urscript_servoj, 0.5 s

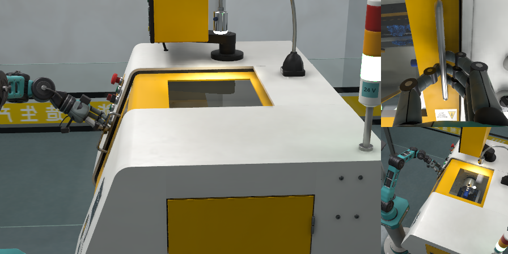R joints -81 35 82 67 27 -61, 353 475 1169, 83 -1 -56, 1 100 0, 0, tips 0 -9 120, 19 6 122, 0 3 122, -19 0 120. Camera 529 -1418 1871, 5 94 -35, 100 -5 -1
servoj([-1.4205, 0.6022, 1.4246, 1.1759, 0.4672, -1.0648])
rq_move(255)
set_thumb([0.000, -0.009, 0.120])
set_index([0.019, 0.006, 0.122])
set_middle([0.000, 0.003, 0.122])
set_ring([-0.019, 0.000, 0.120])

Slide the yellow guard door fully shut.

servoj([-1.4204, 0.6036, 1.4218, 1.1789, 0.4694, -1.0658])
set_thumb([0.000, 0.008, 0.112])
set_index([0.019, -0.005, 0.118])
set_middle([0.000, -0.007, 0.117])
set_ring([-0.019, -0.005, 0.118])
